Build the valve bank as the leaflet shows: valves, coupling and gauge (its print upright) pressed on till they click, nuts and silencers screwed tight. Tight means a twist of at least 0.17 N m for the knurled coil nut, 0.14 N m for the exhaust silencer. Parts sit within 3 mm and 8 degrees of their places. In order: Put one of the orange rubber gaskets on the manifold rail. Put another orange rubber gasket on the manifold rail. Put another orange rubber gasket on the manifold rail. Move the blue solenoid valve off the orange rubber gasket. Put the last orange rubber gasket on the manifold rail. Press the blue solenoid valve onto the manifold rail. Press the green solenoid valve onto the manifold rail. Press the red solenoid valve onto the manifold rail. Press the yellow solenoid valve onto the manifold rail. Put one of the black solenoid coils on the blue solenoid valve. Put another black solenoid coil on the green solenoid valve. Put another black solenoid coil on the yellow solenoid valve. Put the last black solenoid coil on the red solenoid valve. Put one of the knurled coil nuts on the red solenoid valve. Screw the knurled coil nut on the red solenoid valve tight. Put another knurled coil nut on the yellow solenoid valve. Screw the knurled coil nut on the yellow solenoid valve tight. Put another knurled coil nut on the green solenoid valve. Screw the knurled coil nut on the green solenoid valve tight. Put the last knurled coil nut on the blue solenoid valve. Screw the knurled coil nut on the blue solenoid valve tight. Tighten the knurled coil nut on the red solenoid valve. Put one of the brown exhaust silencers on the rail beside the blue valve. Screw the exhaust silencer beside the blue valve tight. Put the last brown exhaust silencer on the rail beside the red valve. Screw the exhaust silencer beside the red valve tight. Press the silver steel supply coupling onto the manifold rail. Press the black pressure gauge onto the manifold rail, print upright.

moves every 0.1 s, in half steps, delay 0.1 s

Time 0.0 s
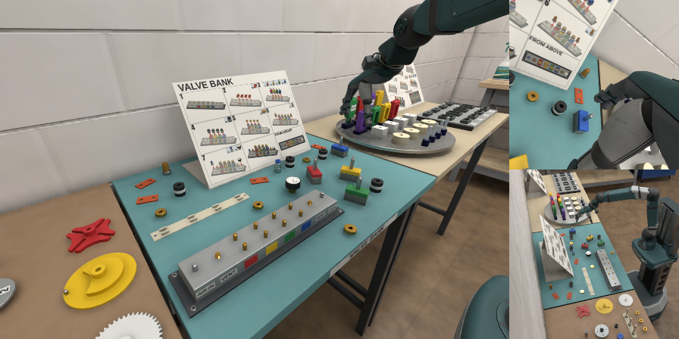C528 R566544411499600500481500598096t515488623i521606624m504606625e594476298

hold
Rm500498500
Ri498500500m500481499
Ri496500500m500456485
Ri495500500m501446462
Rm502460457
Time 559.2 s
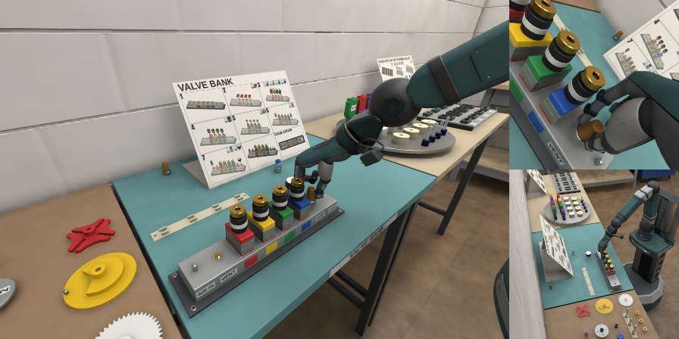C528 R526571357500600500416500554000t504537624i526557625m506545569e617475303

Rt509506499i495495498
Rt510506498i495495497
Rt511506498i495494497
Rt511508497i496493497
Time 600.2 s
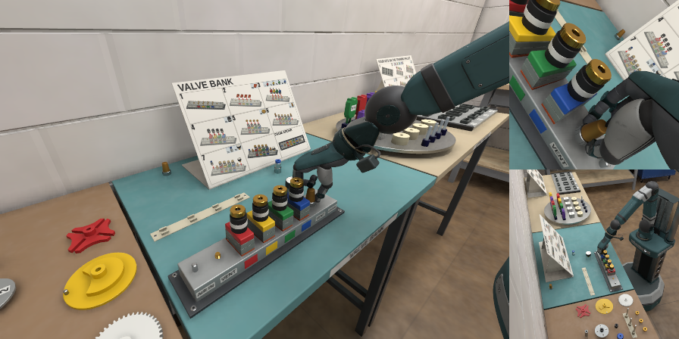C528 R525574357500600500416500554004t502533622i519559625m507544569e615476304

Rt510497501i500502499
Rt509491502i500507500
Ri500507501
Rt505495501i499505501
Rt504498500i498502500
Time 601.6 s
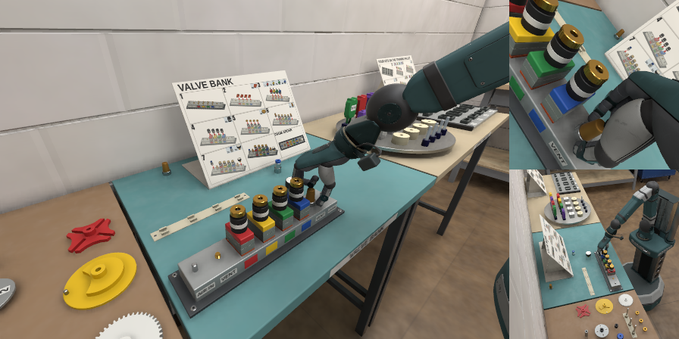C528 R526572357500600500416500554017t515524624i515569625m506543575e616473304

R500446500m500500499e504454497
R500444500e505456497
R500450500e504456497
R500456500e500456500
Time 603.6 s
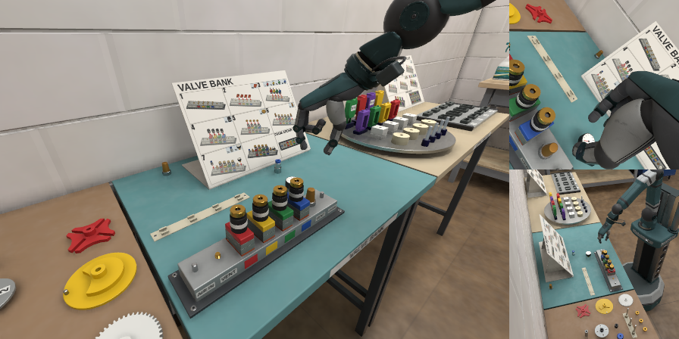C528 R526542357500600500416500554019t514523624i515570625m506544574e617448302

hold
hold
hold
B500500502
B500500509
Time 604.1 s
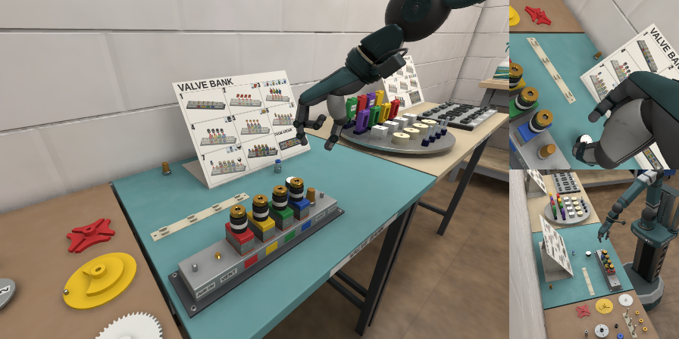C528 R526540357500600500416500554020t514522624i515571625m506544574e618448302

B500500518
B500500529
B500500538
R500500498 B500500548
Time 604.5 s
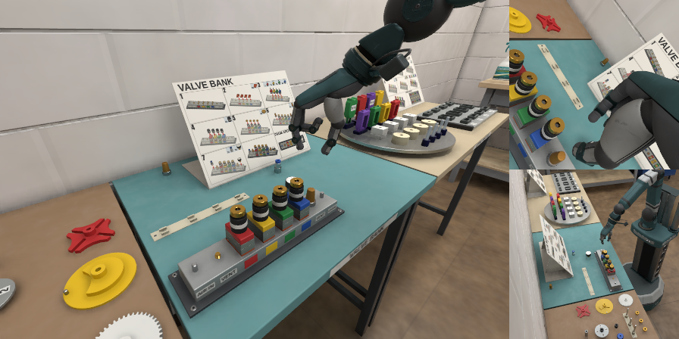C528 R521540349500600500412500548020t514522624i515571625m506544574e618448301

B500500556
B500500563
B500500569
B500500575
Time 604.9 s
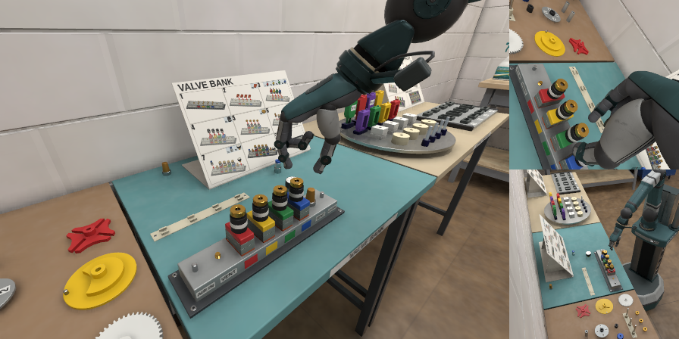C528 R514540331500600500406500535020t514522624i515571625m506544574e617448298

R500498498 B500500580
B500500583
R500500498500500500500 B500500585
R500500500 B500500587
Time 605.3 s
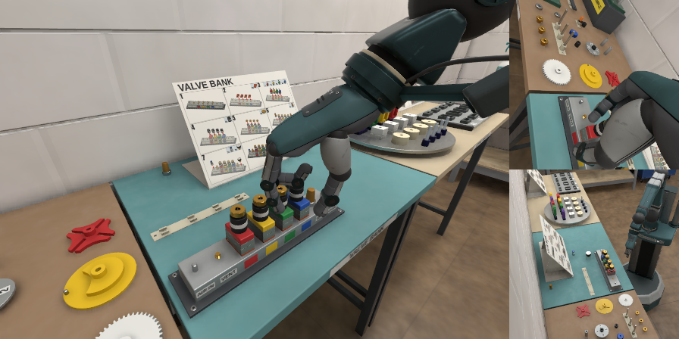C528 R508540299500600500400500509020t514522624i515571625m506544574e616448293

B500500587
B500500585
B500500582
B500500578
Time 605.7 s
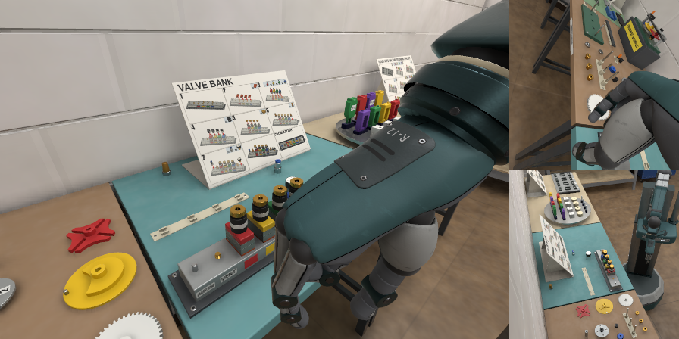C528 R510540268500600500401500485020t514522624i515571625m506544574e616448288

B500500573
B500500567
R500500500 B500500559
B500500552
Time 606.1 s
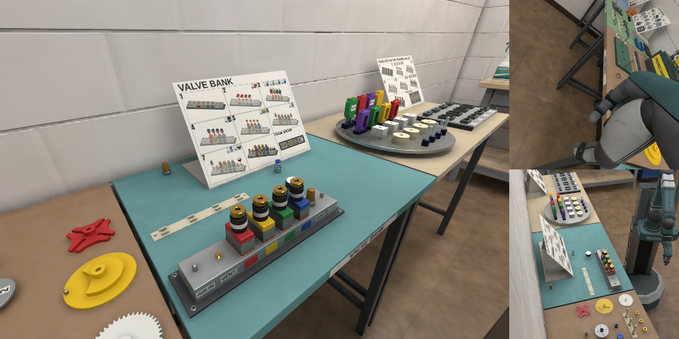C528 R517540244500600500406500466020t514522624i515571625m506544574e617448285

B500500543
R500500500 B500500534
B500500524
R498500502 B500500515
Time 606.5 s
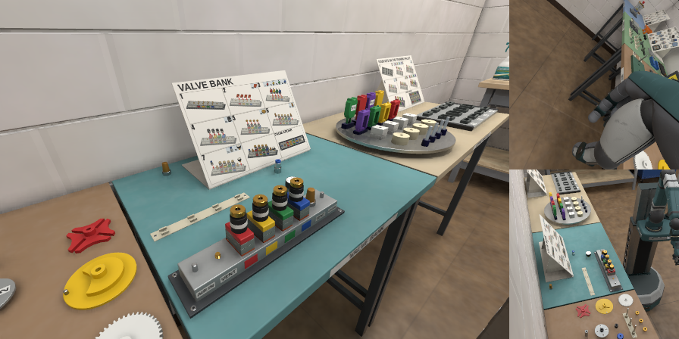C528 R523540232500600500410500457020t514522624i515571625m506544574e618448283

B502500505
B509500500
B521500499
B534500499
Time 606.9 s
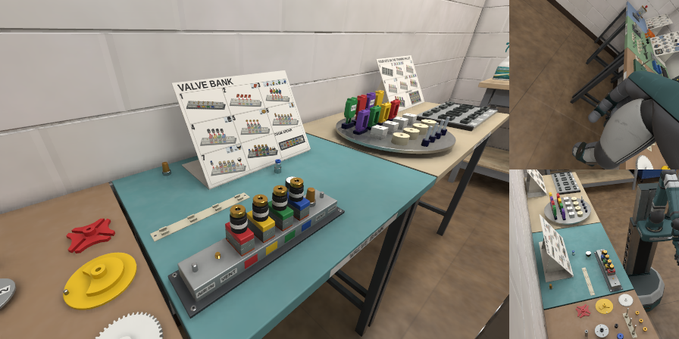C528 R520540230500600500410500456020t514522624i515571625m506544574e615448281

B545500499
B554500499
B562500499
B567500499
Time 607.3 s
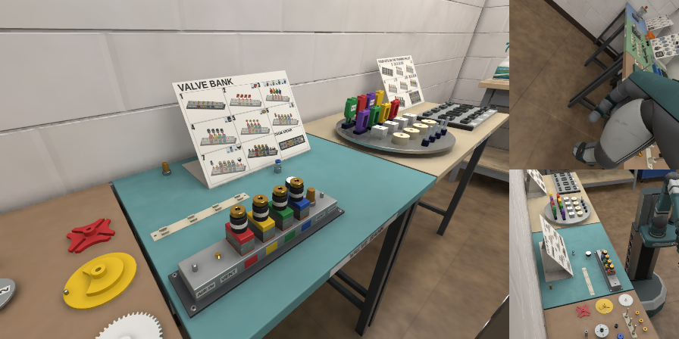C528 R505540221500600500410500456020t514522624i515571625m506544574e602448273

B568500499
B568500500
B564500500
B558500500
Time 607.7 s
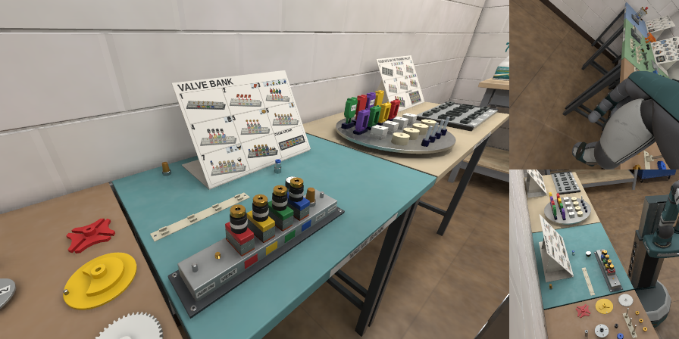C528 R477540206500600500410500456020t514522624i515571625m506544574e573448256

B550500499
B540500499
B528500500
B514500500
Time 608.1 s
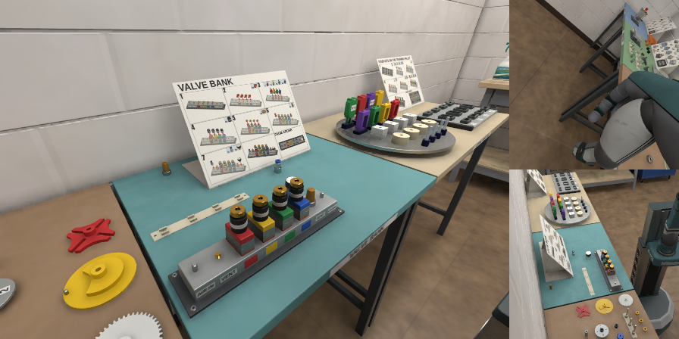C528 R463540198500600500410500456020t514522624i515571625m506544574e560448249

B504500497
B501500490
B501500480
B502500468
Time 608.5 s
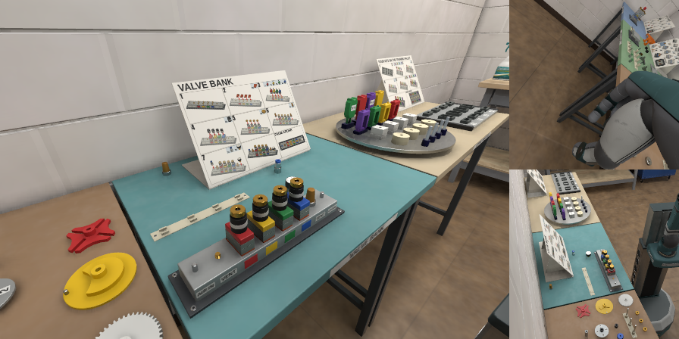C528 R460540199500600500409500459020t514522624i515571625m506544574e556448248

R498500502 B503500458
R500500502500502500500 B504500449
R498500500 B505500441
B505500433
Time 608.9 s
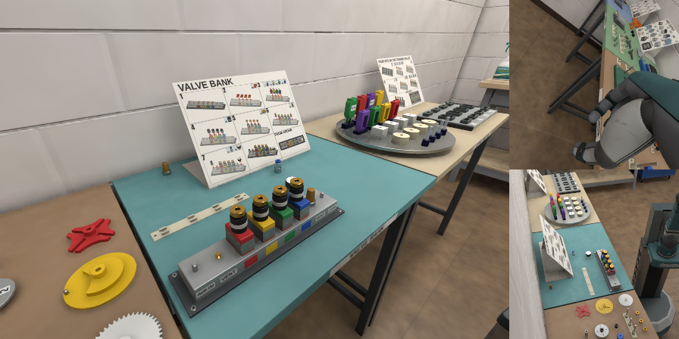C528 R453540213500600500405500470020t514522624i515571625m506544574e555448249

B506499426
R500500502 B506499421
B506499417
B506499416
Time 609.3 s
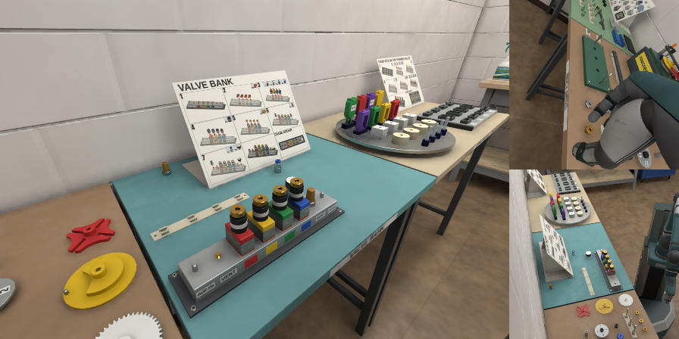C528 R444540239500600500400500491020t514522624i515571625m506544574e551448252

R500500502 B507499415
B507499415
B507499418
B506499420
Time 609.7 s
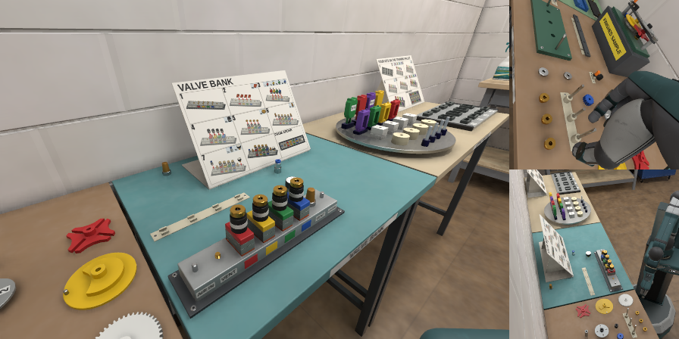C528 R441540269500600500401500515020t514522624i515571625m506544574e548448256

B506499425
B505499430
R500500500 B505499439
B504500447
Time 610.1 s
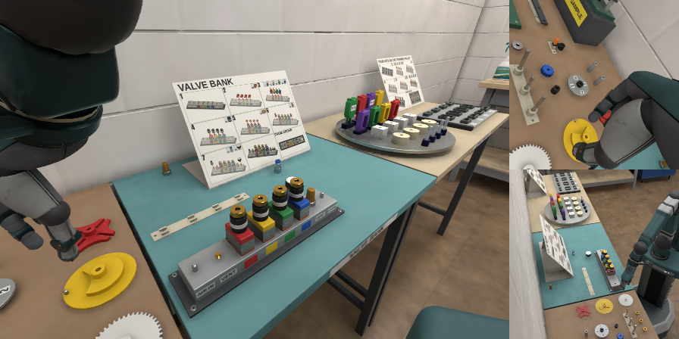C528 R444540296500600500407500536020t514522624i515571625m506544574e547448261

R500500500500500500500 B503500456
R500500500 B502500464
B502500475
R500498498 B501500486
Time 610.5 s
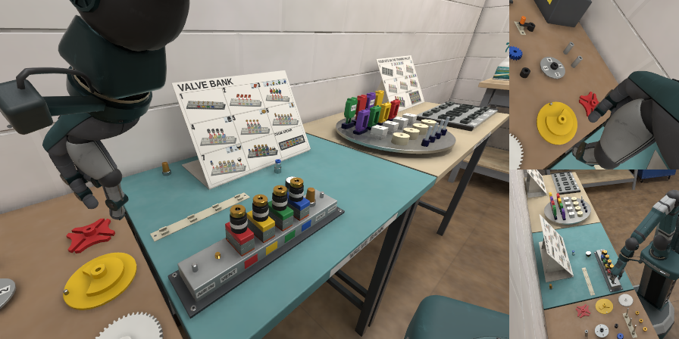C528 R449540311500600500412500547020t514522624i515571625m506544574e546448264

hold
hold
hold
hold
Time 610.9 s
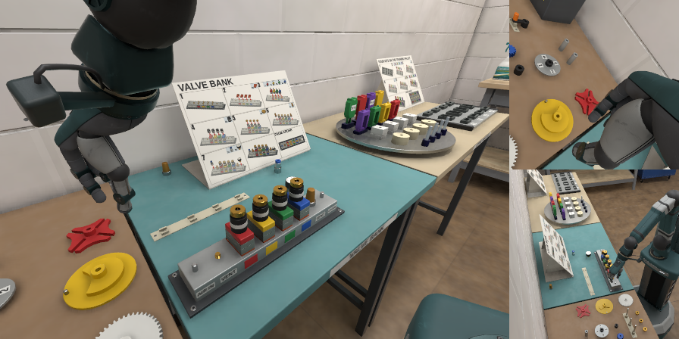C528 R449540312500600500412500548020t514522624i515571625m506544574e546448264

R486502523500504500500
R474504550500508500500
R461514576500510500500
R455524587500512500500
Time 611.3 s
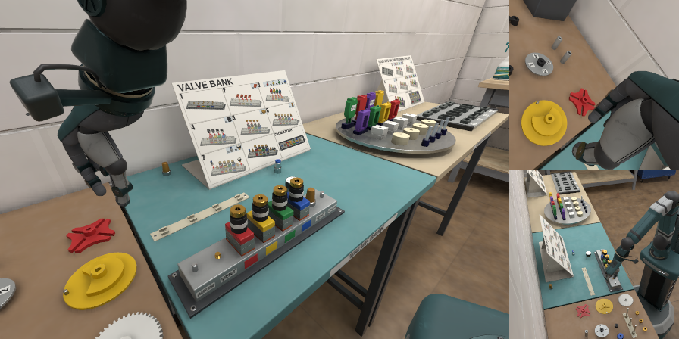C528 R445541321500600499414501552020t514522624i515571625m506544574e539449269

R456530593500512500500
R456534595500512500500
R461534598502512502500
R465532599502512502500
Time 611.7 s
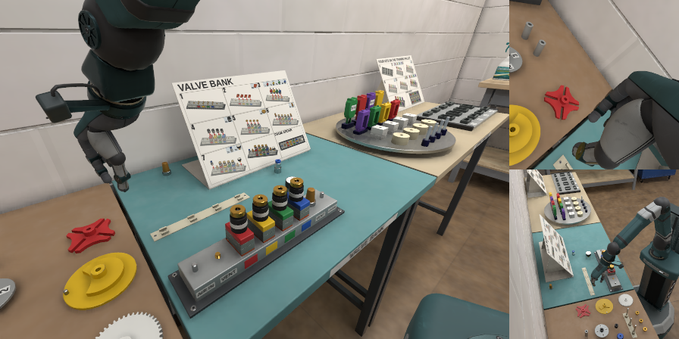C528 R435548339501600499419501559020t514522624i515571625m506544574e525454280

R470532602502512502500
R475532603502512502500
R479532605502512502500
R481532604502512500500
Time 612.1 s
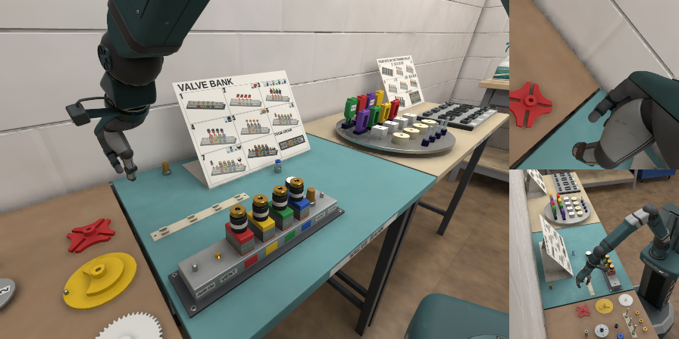C528 R430554359500600499424501565020t514522624i515571625m506544574e514462293

R485532605500512500500
R489532606502512502500
R493530606502512502500
R498528607502512502500
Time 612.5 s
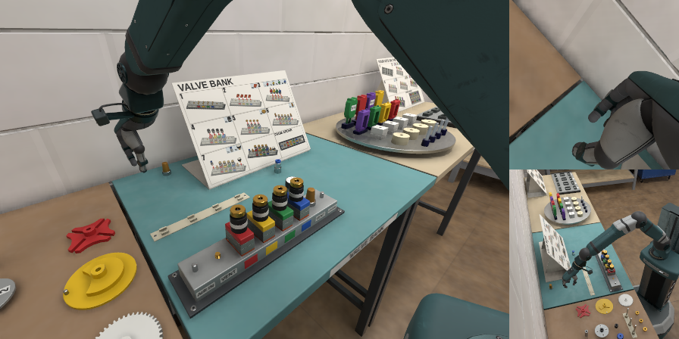C528 R427560378500600499429501570020t514522624i515571625m506544574e508470302

R500530608502512502500
R504530605502512502500
R505532603502510500500
R505530595502510500500
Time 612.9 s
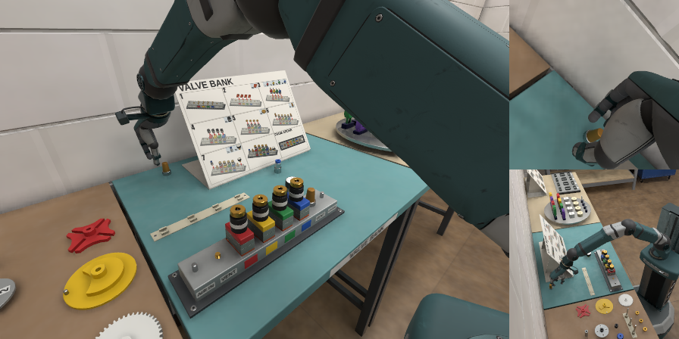C528 R427566399500600499435501576020t514522624i515571625m506544574e504484315

R505526574
R504518550502506502500
R501512526
R500508512
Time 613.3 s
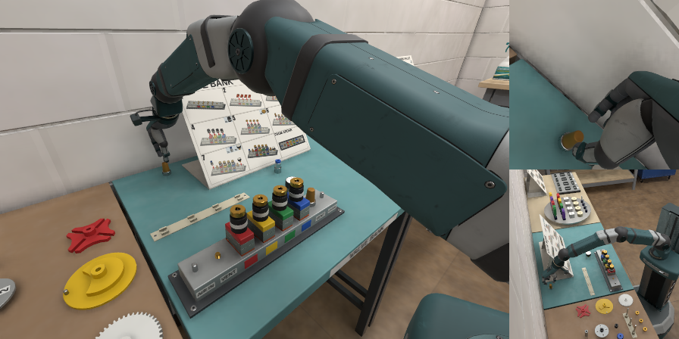C528 R427571413500600499439501579020t514522624i515571625m506544574e501500324

R501506504
R500502502500500500500
R500500500
hold
